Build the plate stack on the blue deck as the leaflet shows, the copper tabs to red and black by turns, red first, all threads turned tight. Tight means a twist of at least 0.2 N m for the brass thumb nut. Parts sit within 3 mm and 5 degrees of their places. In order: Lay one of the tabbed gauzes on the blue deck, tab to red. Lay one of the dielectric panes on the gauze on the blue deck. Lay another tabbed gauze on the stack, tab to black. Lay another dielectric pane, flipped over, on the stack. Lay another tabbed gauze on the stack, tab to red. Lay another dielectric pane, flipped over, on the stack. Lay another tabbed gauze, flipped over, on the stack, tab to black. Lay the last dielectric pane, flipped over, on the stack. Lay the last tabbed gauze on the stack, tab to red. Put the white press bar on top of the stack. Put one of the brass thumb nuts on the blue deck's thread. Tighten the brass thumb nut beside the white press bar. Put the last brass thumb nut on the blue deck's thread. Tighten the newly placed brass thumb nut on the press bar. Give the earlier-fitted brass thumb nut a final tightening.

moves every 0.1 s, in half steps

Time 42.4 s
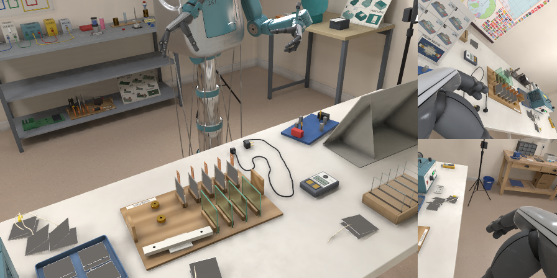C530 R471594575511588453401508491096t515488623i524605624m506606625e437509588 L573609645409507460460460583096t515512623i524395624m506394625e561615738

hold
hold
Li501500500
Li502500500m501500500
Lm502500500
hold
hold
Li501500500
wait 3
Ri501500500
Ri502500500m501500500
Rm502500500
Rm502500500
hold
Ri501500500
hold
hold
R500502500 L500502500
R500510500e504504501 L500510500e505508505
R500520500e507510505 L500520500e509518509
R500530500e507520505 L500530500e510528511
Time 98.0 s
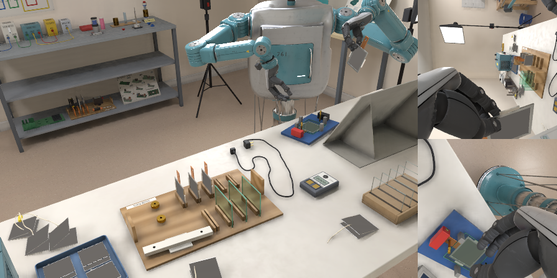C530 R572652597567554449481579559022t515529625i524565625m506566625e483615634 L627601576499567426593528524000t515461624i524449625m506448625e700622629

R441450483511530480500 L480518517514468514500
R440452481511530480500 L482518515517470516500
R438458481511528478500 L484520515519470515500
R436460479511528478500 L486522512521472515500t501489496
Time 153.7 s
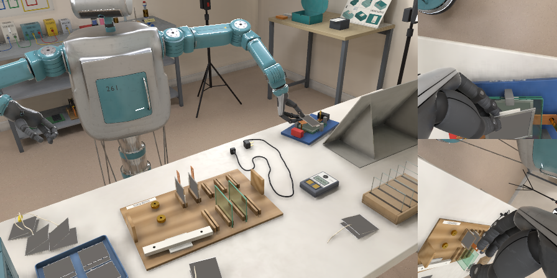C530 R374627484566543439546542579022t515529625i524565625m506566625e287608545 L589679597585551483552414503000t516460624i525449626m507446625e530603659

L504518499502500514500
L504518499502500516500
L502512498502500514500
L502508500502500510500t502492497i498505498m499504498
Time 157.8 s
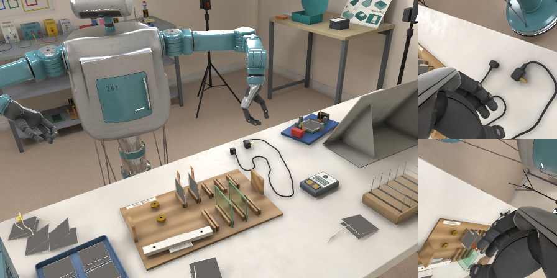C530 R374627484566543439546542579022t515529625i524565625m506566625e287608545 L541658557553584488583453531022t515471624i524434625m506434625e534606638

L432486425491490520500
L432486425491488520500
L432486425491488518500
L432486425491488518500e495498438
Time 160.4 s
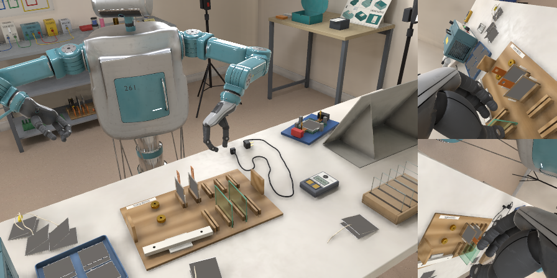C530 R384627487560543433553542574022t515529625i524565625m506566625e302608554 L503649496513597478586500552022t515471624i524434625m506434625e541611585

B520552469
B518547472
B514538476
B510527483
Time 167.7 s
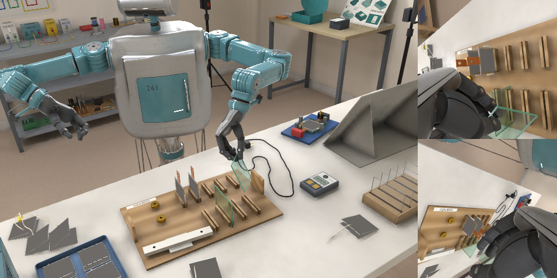C530 R395627487554543428559542569022t515529625i524565625m506566625e321608563 L515649481528579445589457483000t515460624i524448625m506447625e556607562

L510484515492530477500e509478507
L510482515493530479500
L513484516493532479500
L515486516493530479500
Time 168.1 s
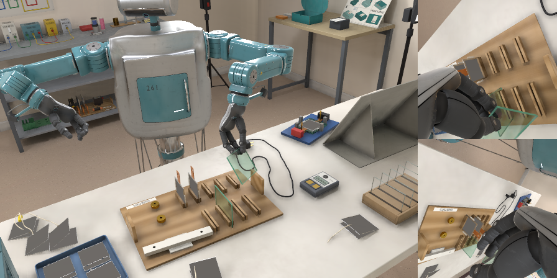C530 R395627487554543428559542569022t515529625i524565625m506566625e321608563 L517645483527572435577444469000t515460624i524448625m506447625e558604564

L512486514493530479500
L513486516493530479500
L515486516493530479500
L515486516492530477500
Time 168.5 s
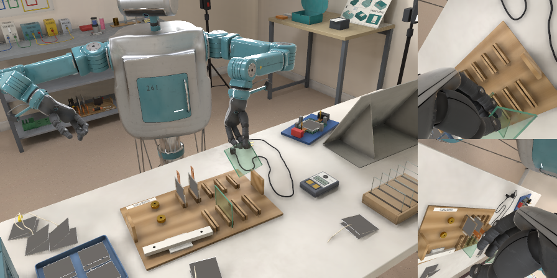C530 R395627487554543428559542569022t515529625i524565625m506566625e321608563 L520642487521562425555429456000t515460624i524448625m506447625e561602567

L515488516492530477500
L515488516493530479500
L517490518493530479500
L517492520493530479500
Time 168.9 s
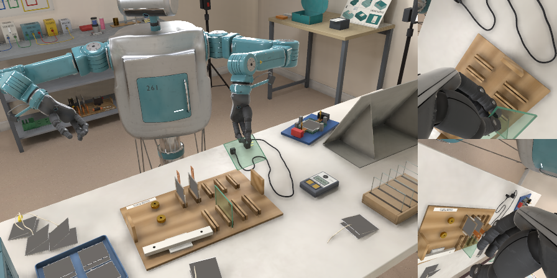C530 R395627487554543428559542569022t515529625i524565625m506566625e321608563 L523639490512555417532419451000t515460624i524448625m506447625e565601571

L517496518493530479500
L517500518493530479500
L514506514493528481500
L512508512493524483500
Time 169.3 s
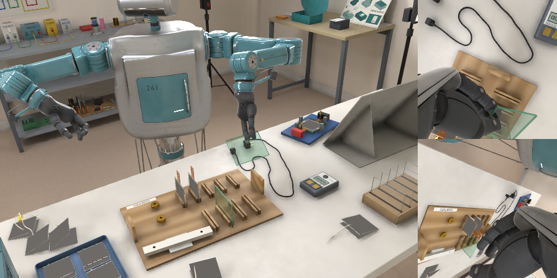C530 R395627487554543428559542569022t515529625i524565625m506566625e321608563 L526638493503550413511414451000t515460624i524448625m506447625e568601576

L509506509496516488500
L505504505497508492500
L502504502499504496500
L500502500
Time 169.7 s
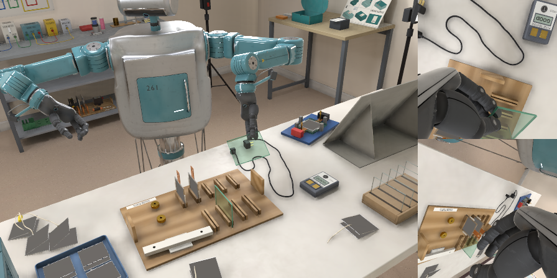C530 R395627487554543428559542569022t515529625i524565625m506566625e321608563 L527640495497547412499412453000t515460624i524448625m506447625e570601578

hold
hold
B499500501
B495504508
B487511520
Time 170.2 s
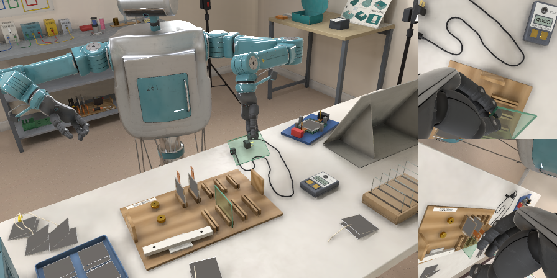C530 R396628487555543428559541570022t515529625i524565625m506566625e322608563 L529640496498547412499412453000t515460624i524448625m506447625e571601580

B478518534
B469525547
B462530558
B457533565
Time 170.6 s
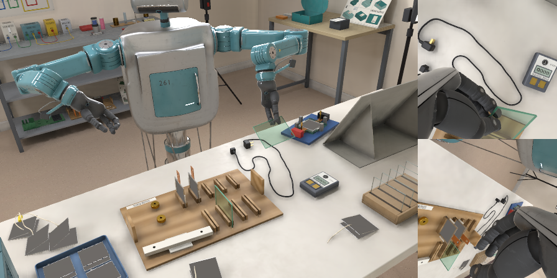C530 R423628497564543437548541577022t515529625i524565625m506566625e339608561 L553640523510547413505412453000t515460624i524448625m506447625e583601612

B453535570
B452536571
B454535569
B457533565
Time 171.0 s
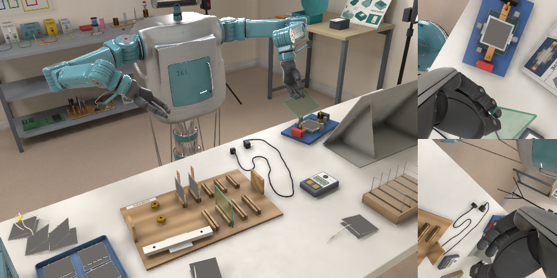C530 R462627519576543452531542586022t515529625i524565625m506566625e365608563 L583640574529547417516412455000t515460624i524448625m506447625e592601666

Lt503482493m499510495 B462529558
B469524547
B478518535
L499500494500500500500 B487511522
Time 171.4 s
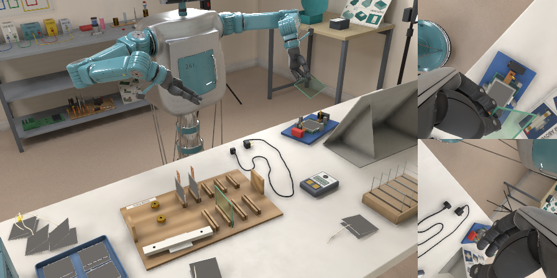C530 R485627540583543464517542589022t515529625i524565625m506566625e383608568 L597640612541547422522412458000t515460624i524448625m506447625e592601704

hold
hold
hold
hold
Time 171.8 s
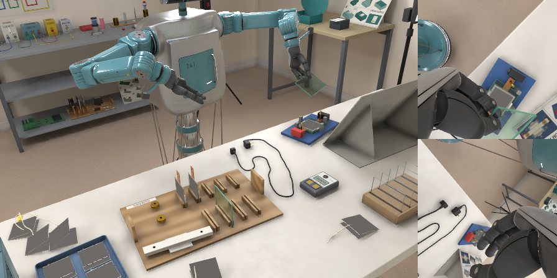C530 R487628540583543465516542590022t515529625i524565625m506566625e385608568 L597640614542547422523412459000t515460624i524448625m506447625e592601707

hold
hold
hold
hold
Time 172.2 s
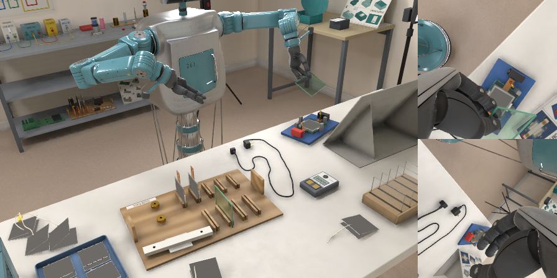C530 R487627540583543465516542590022t515529625i524565625m506566625e385608568 L598640614542547422523412459000t515460624i524448625m506447625e592601708

hold
L500508498
L501520496
L503540491
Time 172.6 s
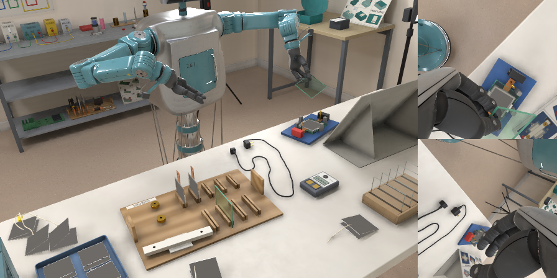C530 R487627541583543465516542590022t515529625i524565625m506566625e385608568 L598643613542547422523412459000t515460624i524448625m506447625e592602707

L504556487
L504572483498502502500
L503578481
L502574484
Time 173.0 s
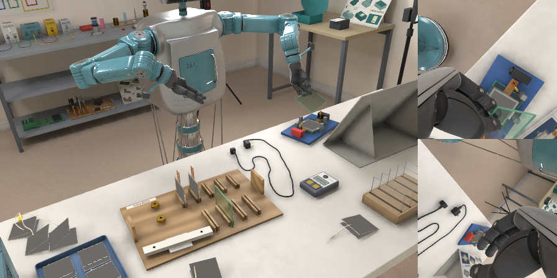C530 R487627541583543465516542589022t515529625i524565625m506566625e385608568 L598656610541547422523412459000t515460624i524448625m506447625e591608705

L502564488
L503546491498500500500
L501528494
L500512498
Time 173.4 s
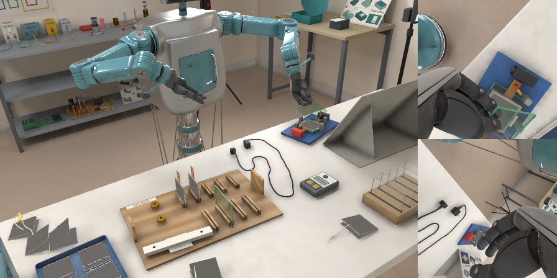C530 R487627541583543465516542589022t515529625i524565625m506566625e385608568 L599667608541547421523412460000t515460624i524448625m506447625e591613703

hold
hold
hold
L500502500
L500508500
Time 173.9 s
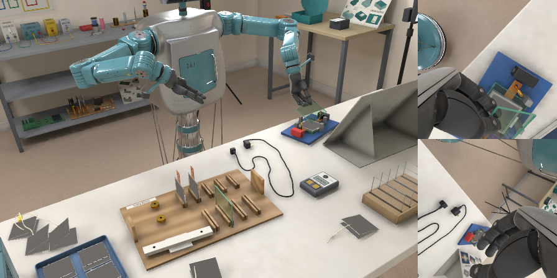C530 R487627541583543465516542589022t515529625i524565625m506566625e385608568 L599667608541547422523412460000t515460624i524448625m506447625e591614703

L500516500
L500522500
L500522500502500502500
L500522500
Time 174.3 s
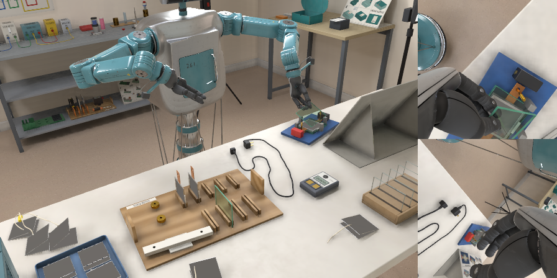C530 R487627541583543465516542589022t515529625i524565625m506566625e385608568 L599672608541548422524412459000t515460624i524448625m506447625e590615702

L500522500
L500522500502502500500
L500520500502500502500
L500520500505500503500
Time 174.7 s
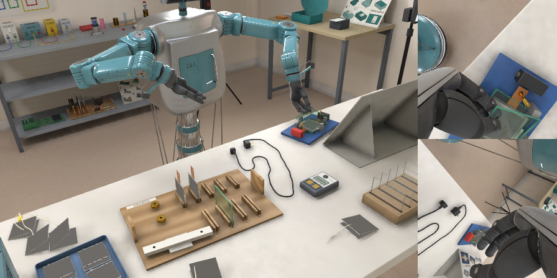C530 R487627541583543465516542589022t515529625i524565625m506566625e385608568 L599677608540549423525413457000t515460624i524448625m506447626e590617701

L500520500509500505500
L500520500511500506500
L500516498511500506500
L500516498511500504500
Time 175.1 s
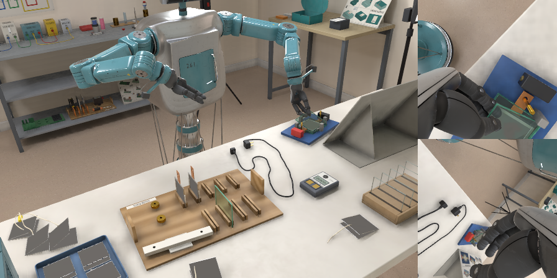C530 R487627541583543465516542589022t515529625i524565625m506566625e385608568 L599681608538557427528418451000t516460624i525447626m506448625e589618698

L500512498509500503500e498494484
L502508500507500503500t501486495i497508497m500507496
L502502498509500505500t500495499i499503499m500503499
L503500495513500506500t500501500i501500500m500499500
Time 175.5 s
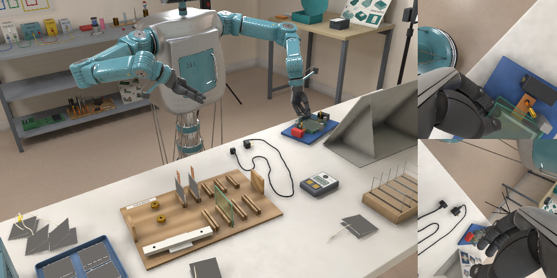C530 R487627541583543465516542589022t515529625i524565625m506566625e385608568 L599682608536562430530422446000t515460624i524446626m506446626e589617694

L505498491520500511500t500502500i501499500
L506498489528500514500i500499499m500499499
L506496489531500516500t500502500i499498499m500498499
L504496489529500516500t500505500i500494500m499494500
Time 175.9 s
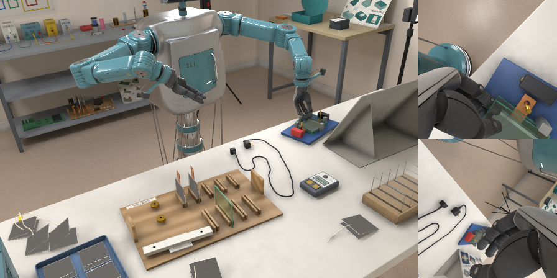C530 R487627541583543465516542589022t515529625i524565625m506566625e385608568 L600682606529578444537437432005t515463624i525442626m506443626e586616684

L499498496520500511500t500508500i500493500m500492500
L495498505511500504500t500508499i499494499m500494499
L494498515504500501500t500502500i498498500m501498500
L493496517t500501500i499499500m501499500
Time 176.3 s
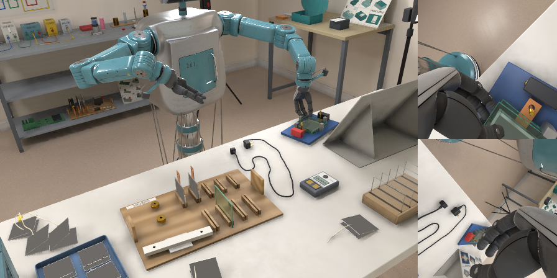C530 R487627541583543465516542589022t515529625i524565625m506566625e385608568 L599682608526583450540444427019t515470624i524436625m506437625e584615679

L492486515496500499500t500501500i500499500m500498500
L494476513491498495500t500502500
L494466513487500492500m500498500
L494460513482500491500
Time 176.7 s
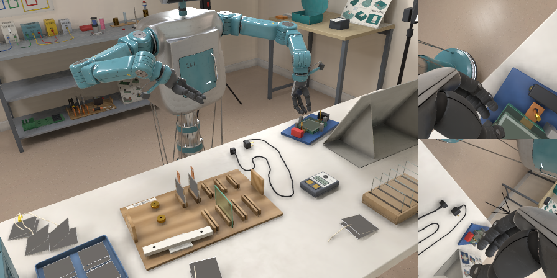C530 R487627540583543465516542590022t515529625i524565625m506566625e385608568 L598677610528579445538438431021t515471624i524435625m506435625e587613686

L494454513476500488500
L494452511472500486500
L493460509476500488500e512482549
L495474507485500492500
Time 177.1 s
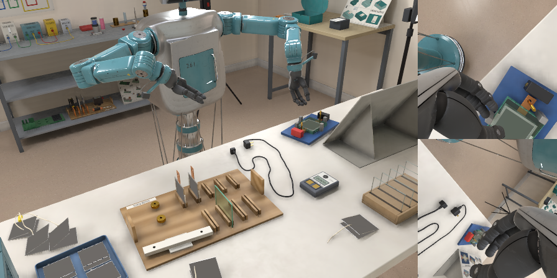C530 R487627541583543465516542590022t515529625i524565625m506566625e385608568 L596667613536563431531423445022t515472624i524435625m506435625e590610698

L498488502493500497500
hold
hold
hold
R490498503500502500500 L500496502498498502500
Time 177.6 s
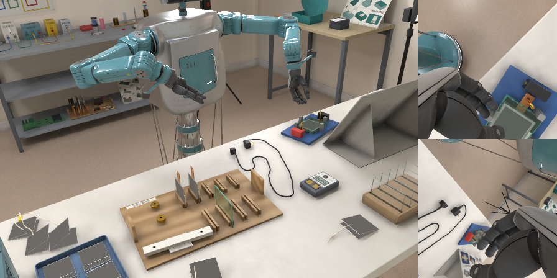C530 R487627541583543465516542589022t515529625i524565625m506566625e385608568 L596666613536562430530421446022t515472624i524435625m506435625e591609700

R479498505502506498500 L499490506495494505500
R462502500503512495500 L498480510491488509500
R444510490507518495500 L498470512490482514500
R437522471509524495500 L500462514489478518500
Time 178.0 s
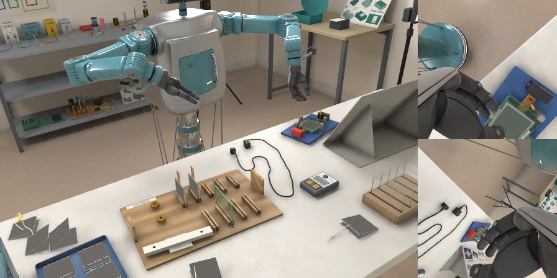C530 R479628540581542459525539589022t515529625i524565625m506566625e377606574 L596662615538561430540421453022t515472624i524435625m506435625e591609704

R436534453513528492500 L499458518487476522500
R446544441515530492500 L499456518485474522500
R456548436515532492500 L499456518483474523500
R466552434515532494500 L501456518485474522500
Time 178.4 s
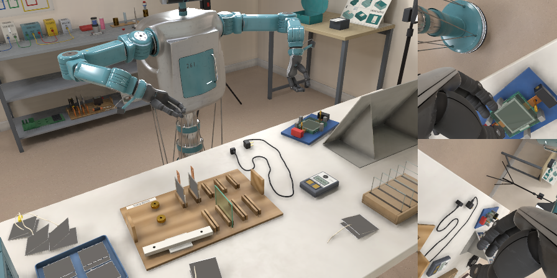C530 R467637528573542446546527584022t515529625i524565625m506566625e370604580 L596652619541560431560425471022t515472624i524435625m506435625e592607712

R474552437515532494500 L499456518485474521500
R481552440515532494500 L499456518485474521500
R485552444517534493500 L499456518485474522500
R490552447517534495500 L500456516485476522500
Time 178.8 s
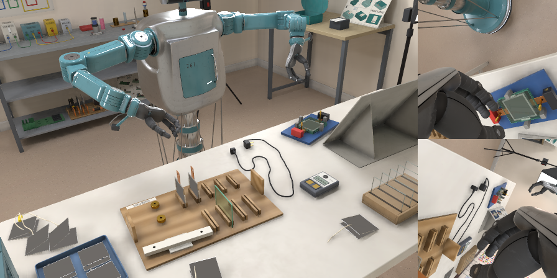C530 R462648515561546435566515573022t515529625i524565625m506566625e371606578 L596642623545559433575434492022t515472624i524435625m506435625e591605719

R494552450516532496500 L499456518485476521500
R499552454516532496500 L499454518483474521500
R504550457516532498500 L499456518485474522500
R504546463516530498500 L498460516487476520500
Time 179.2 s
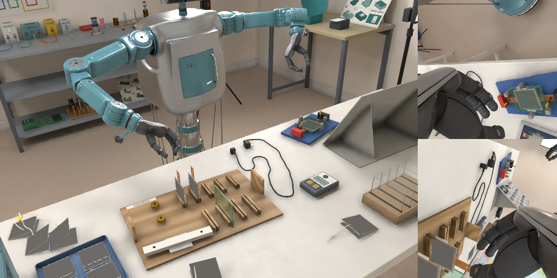C530 R460659504546552429582505557022t515529625i524565625m506566625e376611575 L596633627548560436584448514022t515472624i524435625m506435625e590604727

R505540469512526498500 L500466512488480516500
R503528477508518499500 L501476508492486511500
R504516487506512499500 L501486506495492507500
R501508494 L501494504
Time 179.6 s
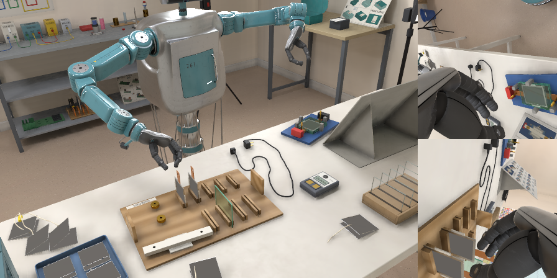C530 R461666499537557426590500544022t515529625i524565625m506566625e379614573 L596627629550560437586457527022t515472624i524435625m506435625e589603731

hold
L500500500
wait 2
R504504497
R505510493
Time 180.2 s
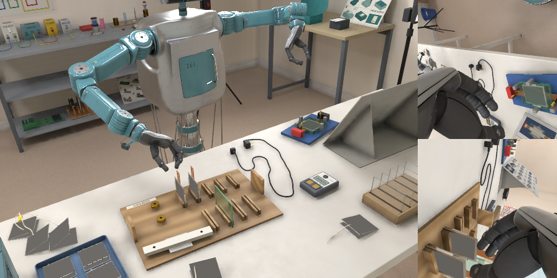C530 R461667498536557426590500544022t515529625i524565625m506566625e379615573 L596627629550560437586457527022t515472624i524435625m506435625e589603731

R506520487
R507526483
R511526482
R509524482
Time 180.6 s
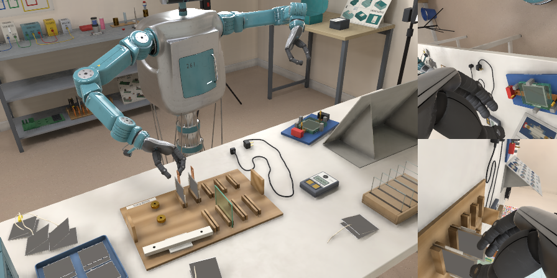C530 R463671495536557426590500544022t515529625i524565625m506566625e383619571 L596627629550560437586457527022t515472624i524435625m506435625e589603731

R508520485
R506518487e518524497
R504514489e514520498
R501510494e508514499
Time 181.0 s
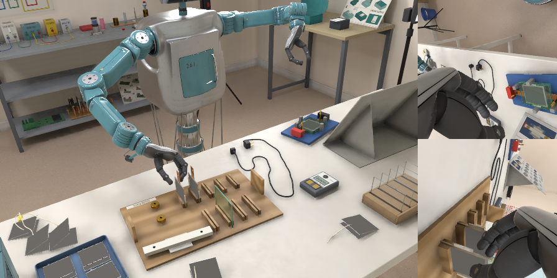C530 R464676492536557426590500544022t515529625i524565625m506566625e387623570 L596627629550560437586457527022t515472624i524435625m506435625e589603731

Re504508499
hold
R500500500
Rt500504500i500497500m500498500
Rt500506500i500495500m500496500
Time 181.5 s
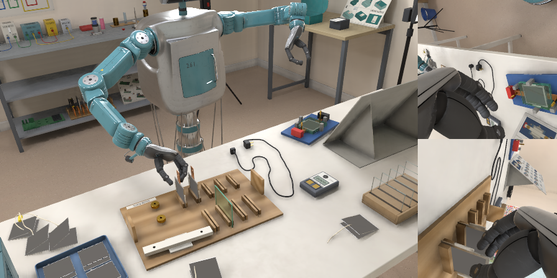C530 R464676492536557426590500544021t515529625i524565625m506566625e388624570 L596627629550560437586457527022t515472624i524435625m506435625e589603731

Ri500495500
R500500500t500505500i500495500m500496501
Rt500505500i500495500m500496501
Rt500505500i500495500m500495500
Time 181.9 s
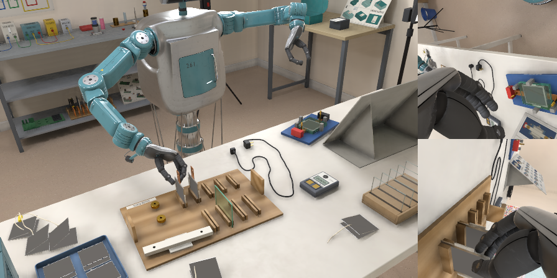C530 R464676492536557426590500544010t515535625i524559626m506561626e388624570 L596627629550560437586457527022t515472624i524435625m506435625e589603731

Rt500505500i500494500m500494500
Rt500505500i500494500m500494500
Rt500504500m500495500
Rt500503499i499498499m500499499
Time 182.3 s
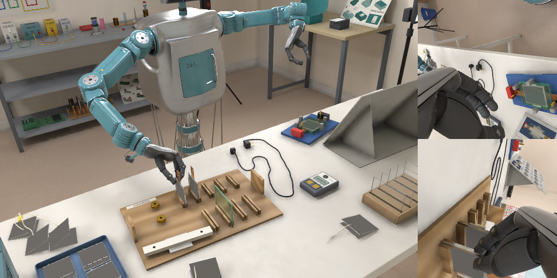C530 R464676492536557426590500544000t515540625i525553626m506554626e388624570 L596627629550560437586457527022t515472624i524435625m506435625e589603731

Rt500508497i498497498m500498498
Rt501512496i498495498m500497498
Rt501512496i498494498m500496498
Ri499493498m500495498
